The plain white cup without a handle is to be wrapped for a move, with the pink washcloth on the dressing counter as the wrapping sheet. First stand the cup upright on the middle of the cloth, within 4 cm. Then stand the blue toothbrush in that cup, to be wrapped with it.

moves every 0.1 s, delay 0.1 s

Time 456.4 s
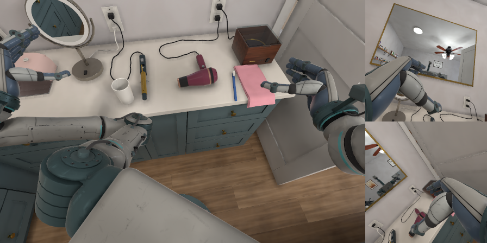C560 R560571328436528572575501566093t515490622i521603619m504605623r487605619l472601598e615549204 L417565341563523574547565440093t515510622i521397619m504395623r487394619l472398598e462622317

hold
L499500501
L495502503500498499500
L489504506499494498500e505493506
L482508511498491497500e508488510
L476512515497489497500e511482514
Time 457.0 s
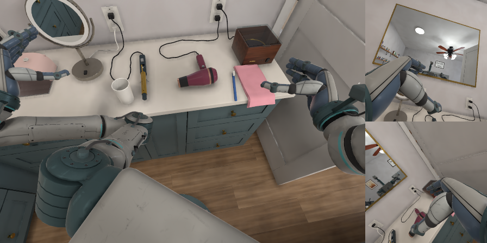C560 R560571328436528572575501566093t515490622i521603619m504605623r487605619l472601598e615549204 L414566343560522577551563442093t515510622i521397619m504395623r487394619l472398598e464619319

L473518518495487496500e513477516
L471524521492486495500e516471519
L472530523488486494500e516467519
L477535525485488495500e517460519
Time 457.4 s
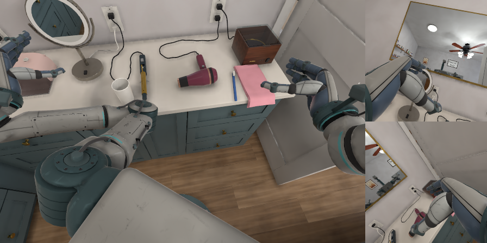C560 R560571328436528572575501566093t515490622i521603619m504605623r487605619l472601598e615549204 L401575351546526585566554448093t515510622i521397619m504395623r487394619l472398598e470607327

L484539525482491495500e517455518
L494541525480495496500e517452515
L504541524479500498500e515451511
L514538522478505499500e513446508
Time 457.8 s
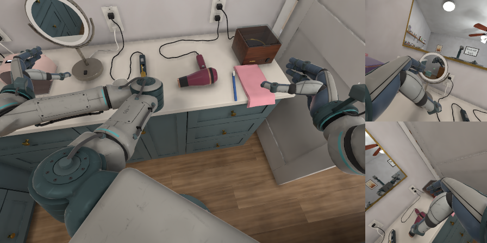C560 R560571328436528572575501566093t515490622i521603619m504605623r487605619l472601598e615549204 L396593362540545580575534444093t515510622i521397619m504395623r487394619l472398598e476587333

L522532518478510500500e511444505
L528525515479514502500e510447500
L531518511481517504500e507450496
L530511506484519506500e504454494
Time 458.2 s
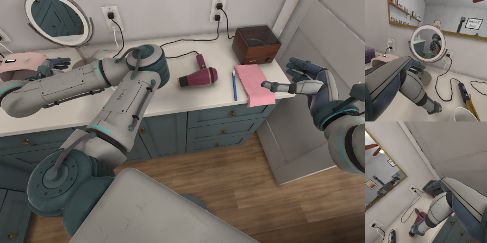C560 R560571328436528572575501566093t515490622i521603619m504605623r487605619l472601598e615549204 L406607369551566555564514425093t515510622i521397619m504395623r487394619l472398598e480563334

L527505502487519506500e502459492
L524501500489519506500e500464491
L519499498492517506500e499472492
L514497498494514505500e499475492
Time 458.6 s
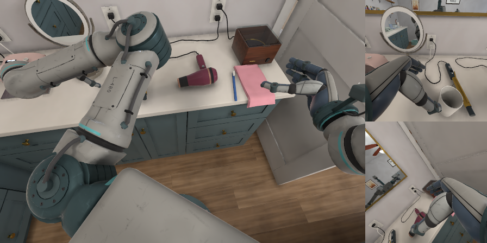C560 R560571328436528572575501566093t515490622i521603619m504605623r487605619l472601598e615549204 L418610369556578527540503408093t515510622i521397619m504395623r487394619l472398598e480548330

L510498498496510504500e499483494
L506498498498506502500e500491496
L502499499e499497499
Le499499500
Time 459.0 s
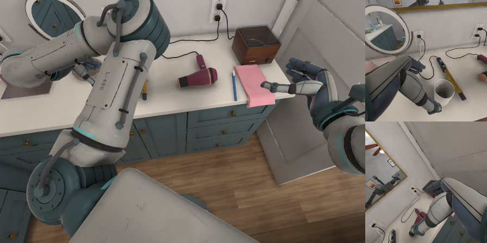C560 R560571328436528572575501566093t515490622i521603619m504605623r487605619l472601598e615549204 L422609368555582516527500404093t515510622i521397619m504395623r487394619l472398598e480543328

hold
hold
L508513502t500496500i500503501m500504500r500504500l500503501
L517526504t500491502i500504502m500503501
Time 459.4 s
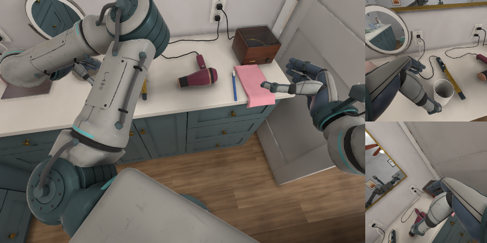C560 R560571328436528572575501566093t515490622i521603619m504605623r487605619l472601598e615549204 L423611368555582516528500404093t515509622i521397619m504396623r488395620l472399599e481544329

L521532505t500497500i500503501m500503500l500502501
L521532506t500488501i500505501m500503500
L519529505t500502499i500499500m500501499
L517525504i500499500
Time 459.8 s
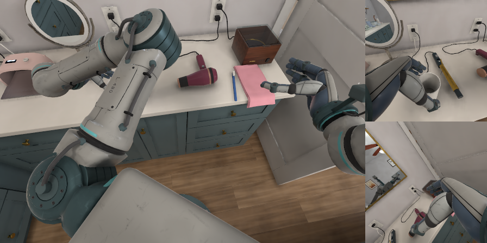C560 R560571328436528572575501566093t515490622i521603619m504605623r487605619l472601598e615549204 L431623370555582516528500404085t515500623i521402621m504399623r488398619l472401600e485550329

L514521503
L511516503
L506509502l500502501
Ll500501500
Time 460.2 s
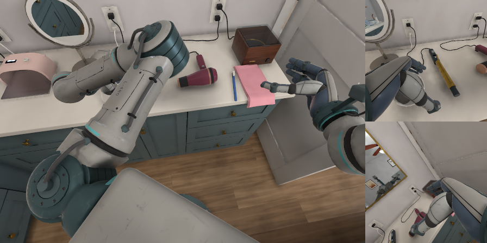C560 R560571328436528572575501566093t515490622i521603619m504605623r487605619l472601598e615549204 L436631371555582516528500404091t515506622i521400620m504399622r487398619l472401600e489555328

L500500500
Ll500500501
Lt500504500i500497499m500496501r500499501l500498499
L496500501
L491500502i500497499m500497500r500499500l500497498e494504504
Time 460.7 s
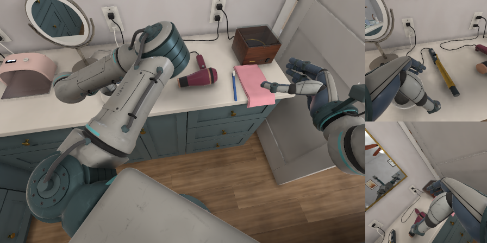C560 R560571328436528572575501566093t515490622i521603619m504605623r487605619l472601598e615549204 L437632372555582516528500404093t515507622i521399620m504398623r487398620l472402600e490555328

L489500502r500497499
L489500502
L489499502
L488500501
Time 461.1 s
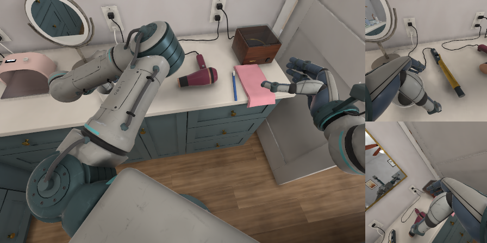C560 R560570328436528572575501566093t515490622i521603619m504605623r487605619l472601598e615549204 L432631372555582516528500404093t515510622i521397619m504395623r487395619l472399598e485556330

L488500501
L488500500
L489500500
L489500500
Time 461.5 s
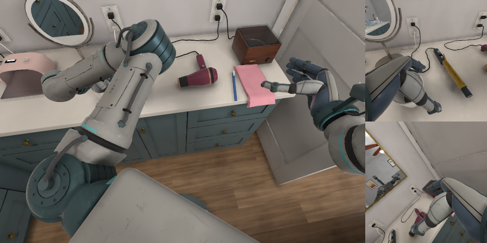C560 R560570328436528572575501566093t515490622i521603619m504605623r487605619l472601598e615549204 L427631373555582516528500404093t515510622i521397619m504395623r487394619l472399598e481556332

L489500499
L489500499
L488500499
L489500499
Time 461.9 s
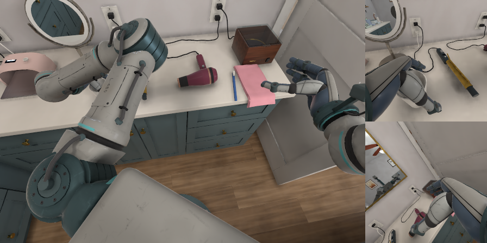C560 R560570328436528572575501566093t515490622i521603619m504605623r487605619l472601598e615549204 L422631373555582516528500404093t515510622i521397619m504395623r487394619l472399598e476557334

L489500498
L490500498
L493500499
hold
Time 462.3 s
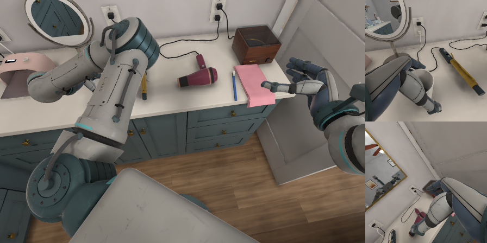C560 R560570328436528572575501566093t515490622i521603619m504605623r487605619l472601598e615549204 L417631372555582516528500404093t515510622i521397619m504395623r487394619l472399598e472557335

hold
hold
L496501498t500495500i500504501m500505500r500506500l500503502
L491502497e492506503
L490502497t500495500m500505500r500505500l500503502e491506503
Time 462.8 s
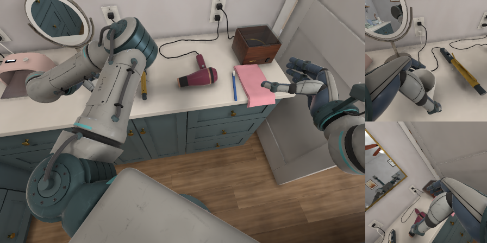C560 R560571328436528572575501566093t515490622i521603619m504605623r487605619l472601598e615548204 L416631371555582516528500404093t515507622i521399620m504398623r487398619l472400599e470558336

L492502498t500497500m500503500r500502500l500502501
L495501498
Li500502501r500501500
hold
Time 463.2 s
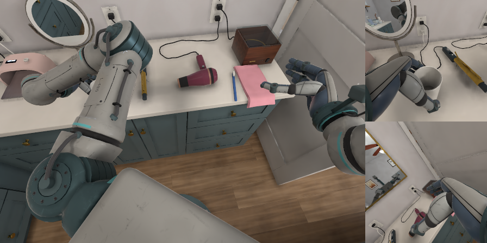C560 R560571328436528572575501566093t515490622i521603619m504605623r487605619l472601598e615549204 L413633371555582516528500404087t515503622i521401620m504401623r488401619l472403601e468559336

hold
Lt500489500i500505501m500512500r500512500l500507503
Li500511502
Lt500489500m500512500r500512500l500507503
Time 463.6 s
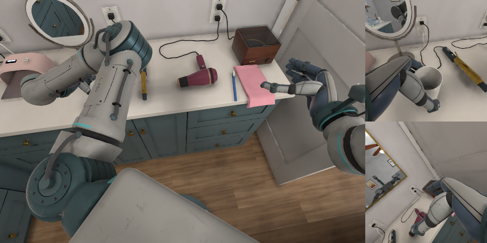C560 R560571328436528572575501566093t515490622i521603619m504605623r487605619l472601598e615549204 L413632370555582516528500404077t515498622i521405622m504408623r488408620l472406602e468559336

Lt500491500i500511501m500505500r500505500l500507502
Lt500504500i500504501m500505500r500505500l500507502
Lm500505500r500505500l500507502
Lt500493500i500506501m500502500
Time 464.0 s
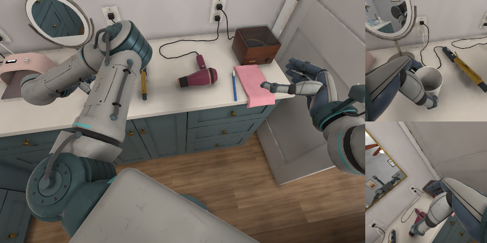C560 R560571328436528572575501566093t515490622i521603619m504605623r487605619l472601598e615549204 L413632371555582516528500404067t515496622i521412623m504416623r488417619l472415605e468559336

Lt501481499i499510500m500503499
Lt501474497i499512500m500504499
Lt501476497i499512500r500501500
Lt501475496i500516499m500510499r500504500l500504501
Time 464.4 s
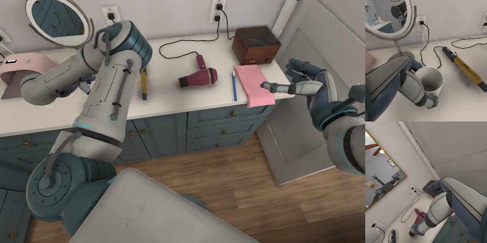C560 R560571328436528572575501566093t515490622i521603619m504605623r487605619l472601598e615549204 L413632370555582516528500404062t515493622i521414623m504417623r488420619l472418606e468559336

L500500501500501500500
Lt500477496
L500500500500500500500
Lt500476496i500514500r500503500
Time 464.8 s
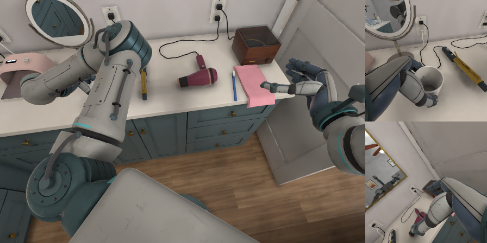C560 R560571328436528572575501566093t515490622i521603619m504605623r487605619l472601598e615549204 L413632371555582515527500404061t516493623i521416622m504417623r488422620l472422607e468559336

Le496491499
Le487477497
L499499500e481466494
L499499500e477463491
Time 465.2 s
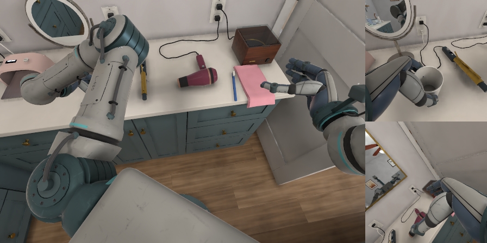C560 R560571328436528572575501566093t515490622i521603619m504605623r487605619l472601598e615549204 L413632370555582515527500404061t516492623i521415623m504417623r487422620l472422607e463551335

L498499500e475465489
Le474467486
Le475470485
L499499499500499501500e473472483
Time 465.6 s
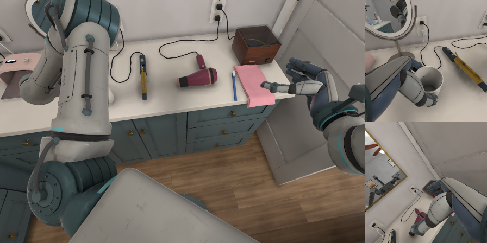C560 R560571328436528572575501566093t515490622i521603619m504605623r487605619l472601598e615549204 L413632371556582515527500404061t515492623i521415623m504417623r487423620l472422607e455539331

Le471474481
L499499500e470479480
L499498500e472482479
R507500499500502500500 L498489500e485484482
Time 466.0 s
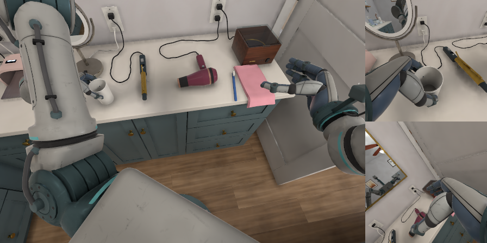C560 R560571328436528572575501566093t515490622i521603619m504605623r487605619l472601598e615549204 L413632371555582516528500404061t515492623i521415623m504417623r487423620l472422607e440527321

R515500498500504500500 L499478499
R521500496500505500500 L502465500
R525500495500506500500 L505456501
R525500495500507500500 L515455503
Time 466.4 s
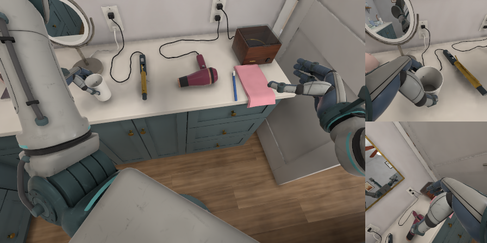C560 R565571328440528575578501563093t515490622i521603619m504605623r487605619l472601598e615551201 L413624371555582516527500404061t515492623i521415623m504417623r487423620l472422607e442521317

R524500494500507500500 L526459506
R525500494500507500500 L538470509500502500500
R525500493500506500500 L548481510t499476496i500515500r501503499e538490485
R524500493500506500500 L552491510500502499500
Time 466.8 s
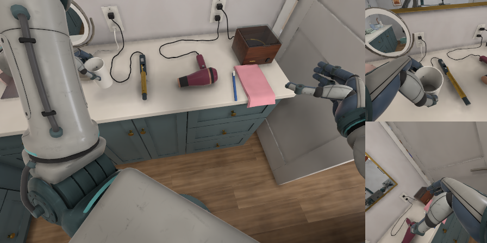C560 R578571325448528581584501554093t515490622i521603619m504605623r487605619l472601598e615559193 L426606373555582515526500403061t515492623i521415623m504417623r487423620l472422607e463512309

R522500492500506500500 L552497511
R519500493500506500500 L552500511500502500500
R516500494500505500500 L554501511501502500500
R510500496500503500500 L553501511501502500500
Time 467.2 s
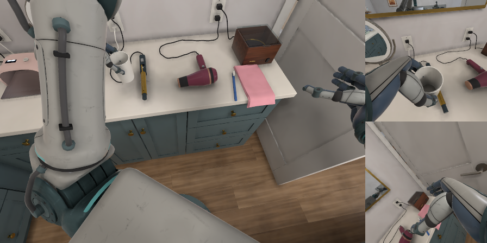C560 R587571322455528585589501546093t515490622i521603619m504605623r487605619l472601598e614566188 L449605378555582513524500403061t514492623i521415623m504417623r488422619l472422607e479513304

R504500498 L552500510t502476496r500502500e522500484
L552500510500502499500e510494481
L552499510e503492483
L551499509500501500500e498491485
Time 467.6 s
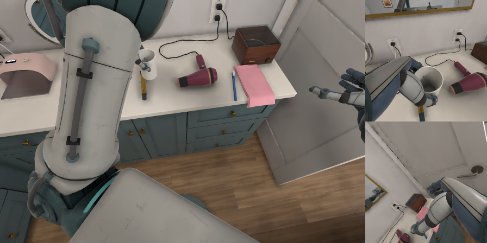C560 R589571321457528586589501545093t515490622i521603619m504605623r487605619l472601598e614567188 L472605382556582512521500402061t514492623i521415623m504417623r487422619l472422607e486512297

L553499509500502500500e493490489
L553500508e495494493
L553499507500502500500e499498495
L553499507e499499498
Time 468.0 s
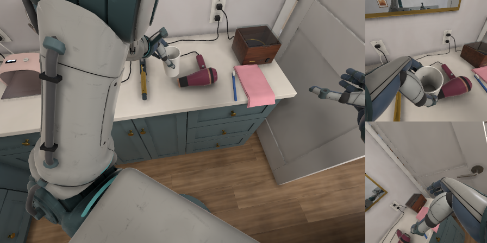C560 R589571321457528586589501545093t515490622i521603619m504605623r487605619l472601598e614567188 L495605385556582511519499402061t514492623i521415623m504417623r487422619l472422607e484510293

L553499506501502500500e504502500
L554499505e517508499
L553500504500502500500e521510498
R501500500 L553500504e516510501
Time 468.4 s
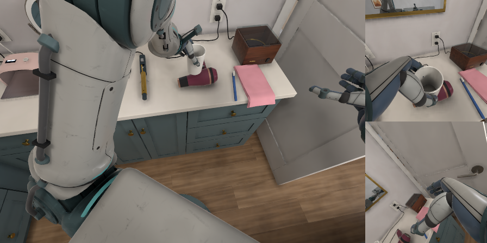C560 R589571321457528586589501545093t515490622i521603619m504605623r487605619l472601598e614567188 L518605388556582509517500401061t514492623i521415623m504417623r487422619l472422607e490512293

L554500504500502499500t503476496i499515500e511509505
L553500503e507509508
L553500503501502500500
L554500503501502500500
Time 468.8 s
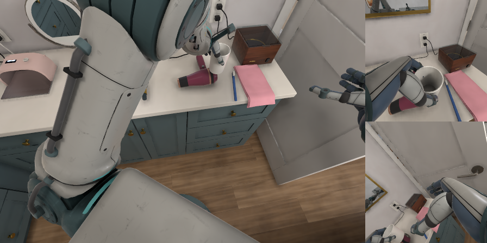C560 R589571321457528586589501545093t515490622i521603619m504605623r487605619l472601598e614567188 L541605389557582508514500401061t515493623i521415623m504417623r487423619l472422607e493516297

L553500503500502500500
L554500503
L552501504500501499500
L552506503500502499500
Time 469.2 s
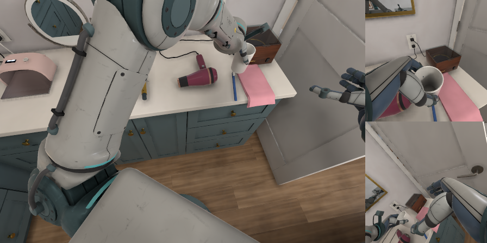C560 R589571321457529586589501545093t515490622i521603619m504605623r487605619l472601598e614567187 L565605390557582506512500401062t516493623i521415623m504417623r487423619l472422607e491524308

L552512503t500476495
L545518503
L538523503
L528525503e517536508
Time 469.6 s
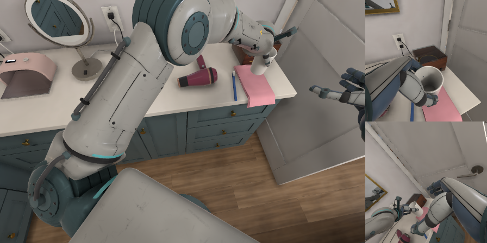C560 R589571321457529586590501545093t515490622i521603619m504605623r487605619l472601598e614567188 L584611392557582505511499401061t515492623i521415623m504417623r487423619l472422607e499539314

L520526501
L510518500
L504507499
hold
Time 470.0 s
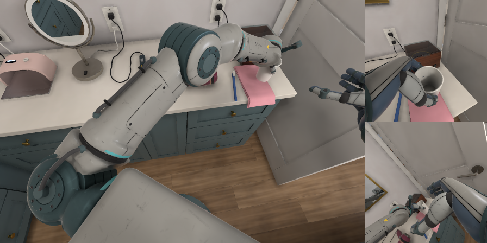C560 R589571321457529586589501545093t515490622i521603619m504605623r487605619l472601598e614567187 L591620393557582506511500401061t515492623i521415623m504417623r487423619l472422607e503549316

hold
L500510501
L501519501
L502522500
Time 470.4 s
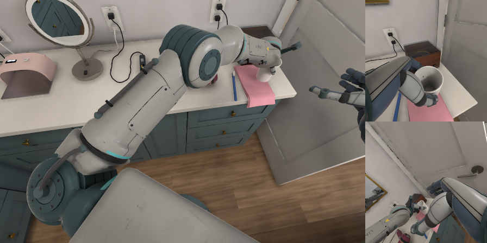C560 R589571321457528586589501545093t515490622i521603619m504605623r487605619l472601598e614567188 L592623393557582506511500401061t515492623i521415623m504417623r487423619l472422607e505551316

L501517501
L500514500
L500510500
L500505500
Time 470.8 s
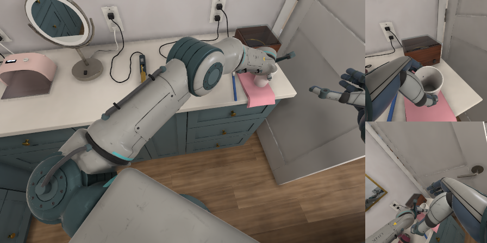C560 R589571321457528586589501545093t515490622i521603619m504605623r487605619l472601598e614567188 L592630393557582506511500401061t515492623i521415623m504417623r487423619l472422607e506556316

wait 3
Lt499488498i500508500m500505499r500501500
Lt499500500i500501500m500499500r500499500
L499501500t500502500i500498500m500498500r500498500l500498500
Lt500504500i500497500m500496500r500496500l500496499
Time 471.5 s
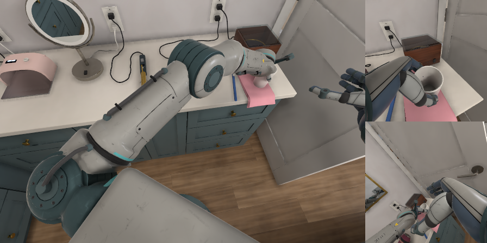C560 R589571321457528586589501545093t515490622i521603619m504605623r487605619l472601598e614567188 L592630394557582506511500401064t515493623i521413623m504416623r487422619l472422607e506556316

L499500500t500510499i500491499m500490500r500484500l501490497
L499497500t500518497i500482495m500482500r500480500l500481493
L494488500t500512499i500486496
L488479499t500505499i500494498
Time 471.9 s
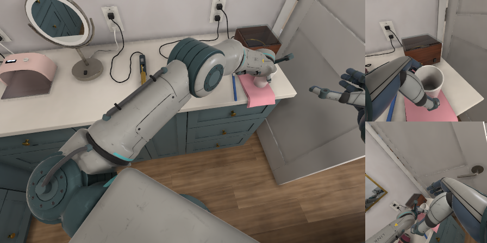C560 R589571321457528586589501545093t515490622i521603619m504605623r487605619l472601598e614567188 L591630393557582506511500401091t516507622i521399620m504402623r487405620l473407603e506553315

L484472499i500502501m500498500r500496500l499495498
L482469498t500498500r500496500e484467498
L482470498
L485474499
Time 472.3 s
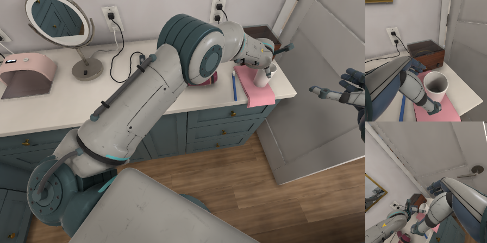C560 R589571321457528586589501545093t515490622i521603619m504605623r487605619l472601598e614567188 L584617393557582506511500401093t515508622i521398620m504397623r487398620l472400599e500539314

L491484499
hold
hold
hold
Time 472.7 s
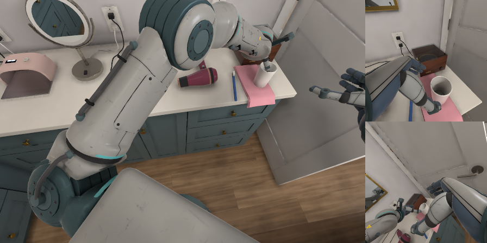C560 R589571321457528586589501545093t515490622i521603619m504605623r487605619l472601598e614567188 L581612392557582506510500401093t515507622i521399620m504397623r487397619l472400599e498535313

hold
Li499499500m500505500r500501500
Lt499501500i497499499m500526498r500517502l501506503
Lt500502500i496498499m501551484r500541495l502529506
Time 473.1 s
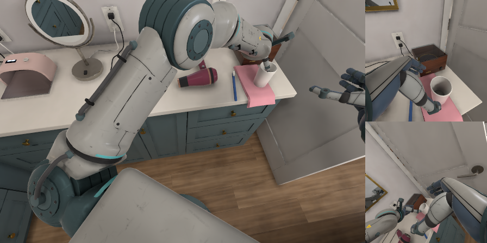C560 R589571321457528586589501545093t515490622i521603619m504605623r487605619l472601598e614567188 L581612392557582506510500401091t515508622i520398620m504406623r487401620l472401600e498535313

Li496498499m502556468r503562473l507555494
Lt500502500i497499499m502537470r504552462l509558472
Lm501517479l507537469
Lm501505490l504514476
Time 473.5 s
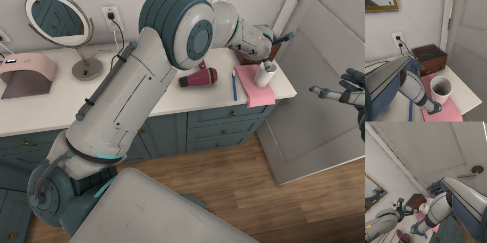C560 R589571321457528586589501545093t515490622i521603619m504605623r487605619l472601598e614567188 L581612392557582506510500401066t515510622i516397618m506461592r491466587l480464582e498536313

Lm500503495l502503493
Lr500502494l502502495
L496498502501502501500t500487500i499512499l501501497
L490495506502505502500i500524489
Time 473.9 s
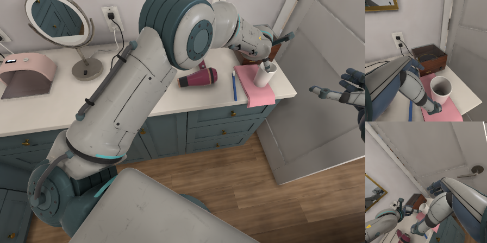C560 R589571321457528586589501545093t515490622i521603619m504605623r487605619l472601598e614567188 L581612392557582506510500401064t515510622i516397618m506464587r491468581l482468572e498536313

L487495508504508504500t500488500i501523487
L488498507506511506500t500491495i502515488
L492501505507514508500t500489487i502510495
L494502504508515508500t500491486i501509498
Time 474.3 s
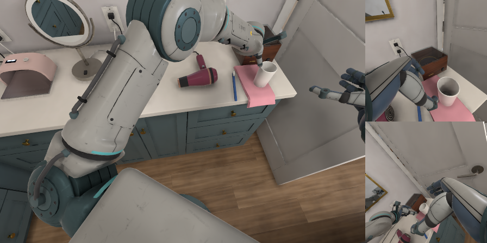C560 R589571321457528586589501545093t515490622i521603619m504605623r487605619l472601598e614567188 L576610395552585505496508400035t515493620i516423606m506464587r491469579l482468571e493534316

L494504504508516508500t501489488i501506499
L494504503507516508500t501489493i500504500
L494505503507515508500t501488496i500502500
L495506503508515508500t500499500i500503499r500500498
